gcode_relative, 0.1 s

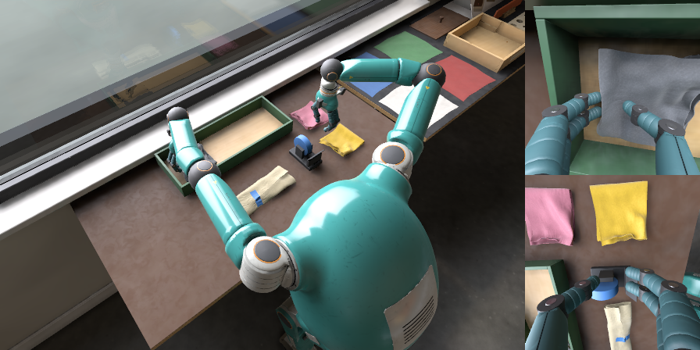R 433 -328 161, 0 1 -100, -100 0 0, 36, tips 0 -27 146, 12 26 147, -12 26 147. L 698 147 37, 0 13 -99, -1 -99 -13, 27, tips 0 23 146, 12 -22 147, -12 -22 147. Base. Camera -185 440 1119, 48 -37 -80, -63 -78 -2

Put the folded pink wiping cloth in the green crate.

T1 G91 G1 X0.0 Y0.0 Z0.0 A0.0 B0.0 C0.0 S35.7
T2 G91 G1 X0.0 Y-0.1 Z1.5 A0.0 B0.0 C0.0 S28.6
